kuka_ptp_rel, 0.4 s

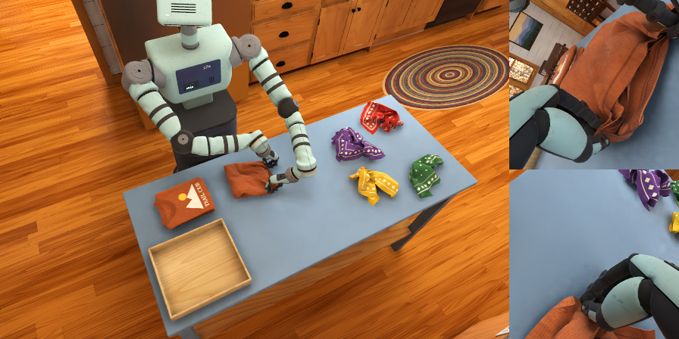R joints 72 2 -72 68 80 -72 26, 412 172 853, -6 -20 -98, 29 93 -21, 0, tips 13 39 101, 18 45 104, 3 45 103. L joints 56 26 -32 48 126 -104 -73, 543 129 857, 10 -23 -97, 45 88 -16, 0, tips 13 -35 103, 18 -47 105, 4 -46 104. Torso joints 284. Base. Camera 1167 -294 2098, -50 27 -82, 43 90 3

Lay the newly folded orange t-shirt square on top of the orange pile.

R: PTP_REL {A1 1.00, A2 1.37, A3 0.55, A4 2.77, A5 1.14, A6 -1.88, A7 1.99}
L: PTP_REL {A1 -0.06, A2 1.18, A3 -0.09, A4 3.46, A5 0.87, A6 -0.51, A7 3.04}
L: SET_thumb({thumb_x -0.3, thumb_y 7.5, thumb_z 3.7})
L: SET_index({index_x 0.6, index_y -4.3, index_z 2.4})
L: SET_middle({middle_x -0.1, middle_y -0.9, middle_z 1.2})
